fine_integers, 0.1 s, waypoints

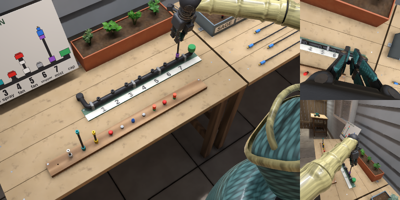R 846 -197 174, 25 3 -97, 13 -99 0, 11. Camera -13 351 1159, 51 -25 -82, -44 -90 0
84563,-19732,17381,-30909,-1974,-4005,1126

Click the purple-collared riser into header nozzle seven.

84519,-19651,17282,-30910,-1984,-4012,0
